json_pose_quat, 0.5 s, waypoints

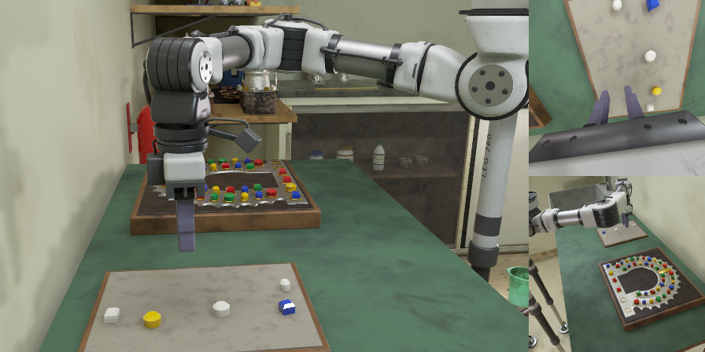R 725 86 88, 0 -1 -100, 0 100 -1, 27. Base. Camera 743 753 364, -17 -94 -28, -98 18 1
{"arm": {"position": [0.725, 0.086, 0.088], "rotation": [0.001, -0.002, 1.000, -0.003], "gripper": 0.027}, "base": [0.000, 0.000, 0.000]}

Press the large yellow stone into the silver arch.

{"arm": {"position": [0.770, 0.172, 0.066], "rotation": [0.001, -0.006, 1.000, -0.003]}}
